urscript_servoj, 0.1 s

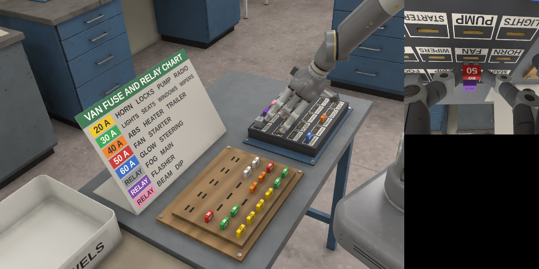R joints 61 29 41 121 6 22 -153, 583 -139 64, 42 21 -88, -35 93 6, 24, tips 0 -24 175, 30 94 176, 0 23 178, -30 94 176. Torso joints 725. Camera -207 689 799, 69 -43 -58, -58 -81 -9
servoj([1.0669, 0.5118, 0.7129, 2.1123, 0.1058, 0.3798, -2.6658])
rq_move(215)
set_thumb([0.000, -0.024, 0.175])
set_index([0.030, 0.094, 0.176])
set_middle([0.000, 0.023, 0.178])
set_ring([-0.030, 0.094, 0.176])
set_torso([0.725])

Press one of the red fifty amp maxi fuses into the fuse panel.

servoj([1.1030, 0.5347, 0.7411, 2.1120, 0.1100, 0.3802, -2.6978])
rq_move(239)
set_thumb([0.000, -0.016, 0.173])
set_middle([0.000, 0.009, 0.173])
